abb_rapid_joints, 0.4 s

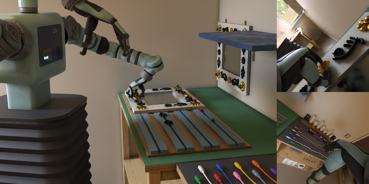R joints 30 122 -16 117 124 -64 46, 398 -394 394, 0 0 -100, 100 0 0, 81, tips 13 -10 103, 18 89 104, 3 90 105. L joints 12 72 -26 81 140 -137 -107, 260 516 30, -1 -1 -100, 94 33 -1, 16, tips 13 -20 90, 14 -58 91, 5 -38 53. Torso joints 341. Base. Camera 638 -1148 495, -21 95 -24, 98 21 -3
T_ROB_R: MoveAbsJ [29.9,122.4,-15.7,116.7,124.3,-64.1,46.1], vmax, fine, tool0;
T_ROB_R: g_MoveTo 80.6;
T_ROB_R: Set_thumb [12.6,-10.3,103.3];
T_ROB_R: Set_index [17.8,89.0,104.3];
T_ROB_R: Set_middle [3.4,89.6,105.3];
T_ROB_L: MoveAbsJ [12.2,71.7,-25.8,80.6,139.5,-137.0,-107.0], vmax, fine, tool0;
T_ROB_L: g_MoveTo 15.5;
T_ROB_L: Set_thumb [13.2,-19.8,90.1];
T_ROB_L: Set_index [14.1,-58.3,91.0];
T_ROB_L: Set_middle [5.4,-37.6,52.8];
Set_torso [341.4];
Set_base [0.0,0.0,0.0];

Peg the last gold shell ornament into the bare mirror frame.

T_ROB_L: MoveAbsJ [12.1,70.9,-25.7,80.0,138.6,-136.8,-107.4], vmax, fine, tool0;
T_ROB_L: g_MoveTo 0.7;
T_ROB_L: Set_thumb [13.3,-25.3,88.4];
T_ROB_L: Set_index [15.2,-52.5,89.1];
T_ROB_L: Set_middle [5.4,-37.6,52.7];
Set_base [0.0,-0.1,0.0];
